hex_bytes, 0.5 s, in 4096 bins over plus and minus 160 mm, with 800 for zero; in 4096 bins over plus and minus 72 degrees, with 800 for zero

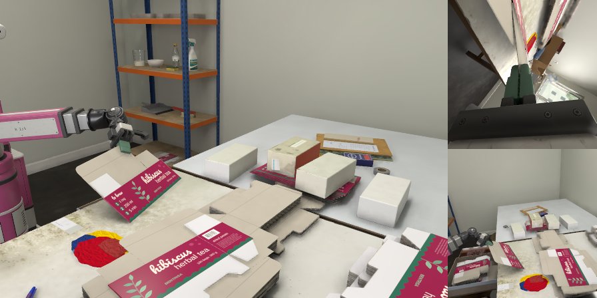R -362 448 1217, 34 48 -81, 59 -78 -21, 0. Camera 581, 0 34 94, 100 -1 0

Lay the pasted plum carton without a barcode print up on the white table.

708AAC6999667FF6BCF94
